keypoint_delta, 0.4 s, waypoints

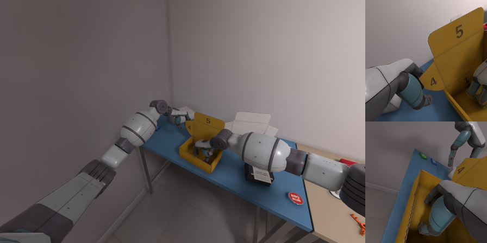R 118 643 569, 0 100 1, -63 -1 77, 60, tips 21 18 153, 30 98 155, 6 99 155. L 12 516 738, 25 97 4, -72 21 -67, 28, tips 21 -34 153, 30 -82 154, 6 -83 155. Base. Head 15 33. Camera 1546, 0 54 84, 100 0 0

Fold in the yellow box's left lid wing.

R500511500505499495499501502t500499500i500504500m500500500 L472512467517496497508496493t500500500i500500500m500500500 B500500500
